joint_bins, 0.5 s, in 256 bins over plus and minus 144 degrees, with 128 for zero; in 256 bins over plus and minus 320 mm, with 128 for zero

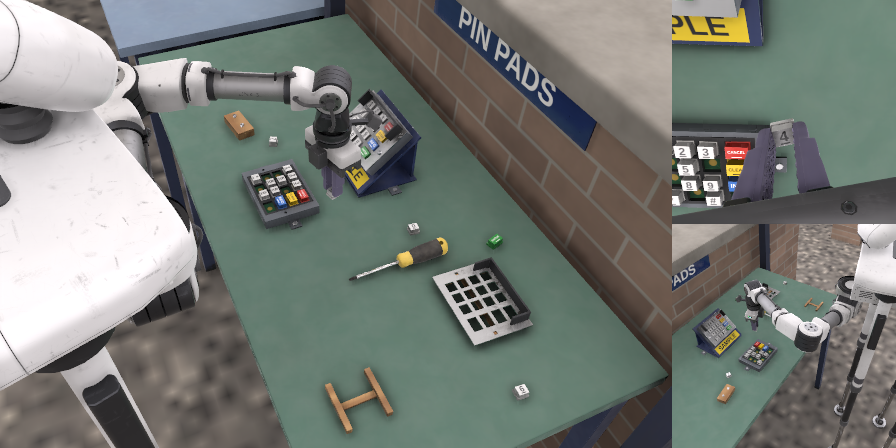R joints -76 101 85 118 -102 -89 -42, 651 117 81, 1 -1 -100, 0 -100 1, 17. Torso joints 630. Base. Camera 107 -564 913, 43 53 -73, 78 -62 1

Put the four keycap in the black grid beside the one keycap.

117 125 128 123 131 126 156 26 128 128 128 128
